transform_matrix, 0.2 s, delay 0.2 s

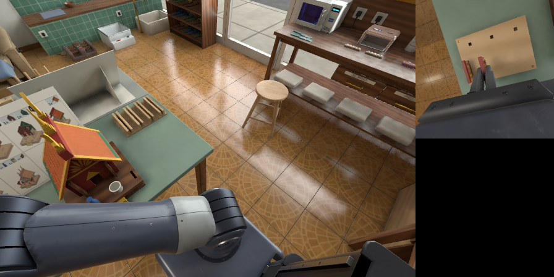R 418 538 109, 37 -1 -93, -2 -100 0, 7. Base. Camera -6 103 684, 43 -43 -79, -70 -71 0
matrix: 0.928 -0.020 0.373 0.418 -0.019 -1.000 -0.009 0.538 0.373 0.001 -0.928 0.109; gripper: 0.007
base: 0.000 0.000 0.000

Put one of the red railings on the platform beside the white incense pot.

matrix: 0.928 -0.020 0.373 0.375 -0.018 -1.000 -0.009 0.476 0.373 0.001 -0.928 0.134; gripper: 0.000
